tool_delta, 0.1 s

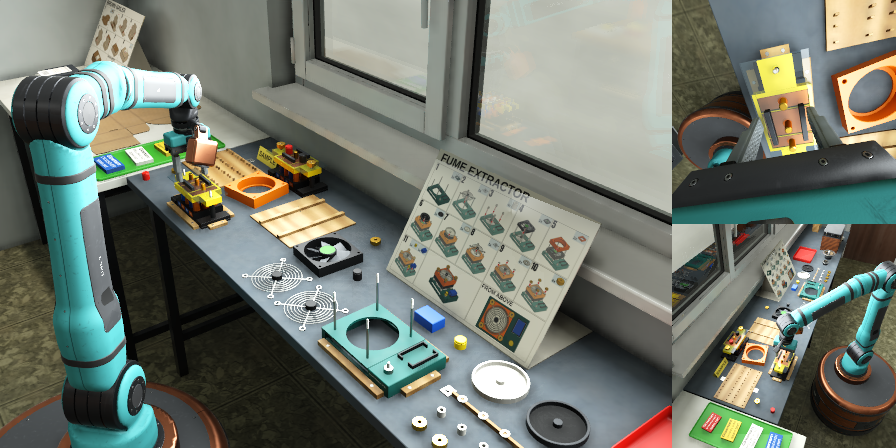R -393 789 1669, 0 100 0, 80 0 60, 61. Base. Camera 894, -1 49 87, 100 2 0

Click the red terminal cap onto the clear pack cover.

R564494488500500484500 B500500500
